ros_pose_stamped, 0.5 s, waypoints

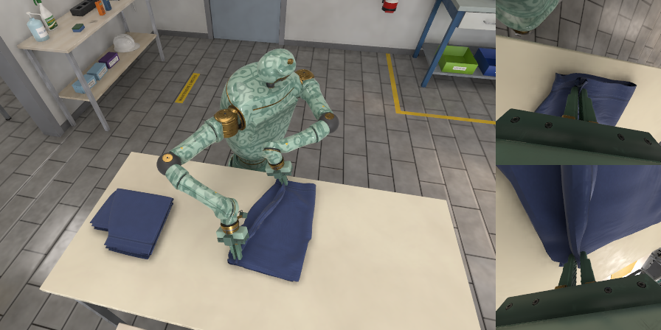R 533 -526 34, 47 -18 -86, 77 56 31, 9. L 392 -136 29, 25 19 -95, 77 56 32, 4. Base. Camera 945 -783 1106, -52 41 -75, 64 77 -3
right_pose: {position: {x: 0.5329, y: -0.5260, z: 0.0337}, orientation: {x: 0.469, y: 0.843, z: 0.038, w: 0.259}}
right_gripper: {position: 0.0088}
left_pose: {position: {x: 0.3922, y: -0.1359, z: 0.0286}, orientation: {x: 0.449, y: 0.879, z: 0.144, w: 0.071}}
left_gripper: {position: 0.0044}
base: {forward: 0.0000, left: 0.0000, turn_left: 0.000}

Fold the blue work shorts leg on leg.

right_pose: {position: {x: 0.5303, y: -0.5287, z: 0.0311}, orientation: {x: 0.469, y: 0.842, z: 0.045, w: 0.262}}
right_gripper: {position: 0.0052}
left_pose: {position: {x: 0.3904, y: -0.1380, z: 0.0270}, orientation: {x: 0.449, y: 0.879, z: 0.145, w: 0.071}}
left_gripper: {position: 0.0025}
base: {forward: -0.0001, left: 0.0000, turn_left: 0.000}
